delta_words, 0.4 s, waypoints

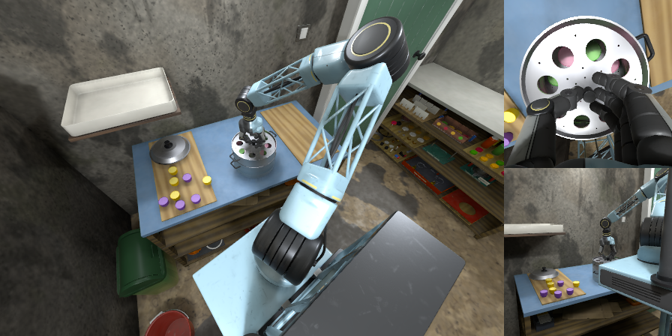R 7 745 747, 10 99 13, 99 -10 3, 14, tips 0 -18 175, 30 15 177, 0 20 178, -30 15 177. Camera 925, 0 80 61, 100 0 0

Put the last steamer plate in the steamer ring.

R right 2 down 17 away 2 ccw 1 tipright 1 close 14t500503499i500500500m500493498r500500500
